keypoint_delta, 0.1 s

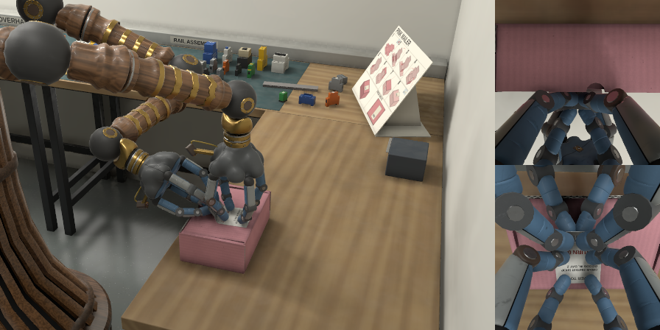R -8 758 1139, 0 100 0, 88 0 48, 40, tips 0 -30 179, 30 0 179, 1 29 179, -29 0 179. L -73 750 1155, 87 41 -26, -7 65 75, 10, tips 0 14 178, 13 2 179, -1 -15 179, -15 0 179. Base. Camera 1707, 1 49 87, 100 -2 0

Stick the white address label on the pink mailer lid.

R500510498493500500503501506t500497500i500500500m498502502r496503502 L499502500500512516502486486t500512500i515497500m501490499r493500500 B500500500
